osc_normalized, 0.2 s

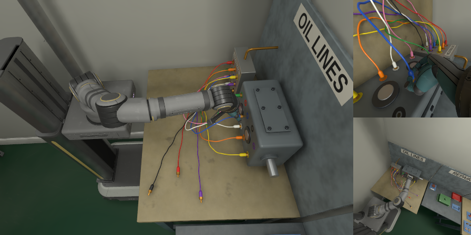R 630 -105 145, 58 -27 -77, -2 94 -34, 3, tips 14 28 90, 15 49 91, 6 38 53. Base. Camera 431 -516 810, -5 54 -84, 100 -1 -7

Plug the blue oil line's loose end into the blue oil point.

[0.030, -0.001, 0.000, 0.000, 0.000, 0.000, 1.00, 0.000, 0.000, 0.000, 0.000, 0.000, 0.000, 0.000, 0.000, 0.000, 0.000, 0.000, 0.000]
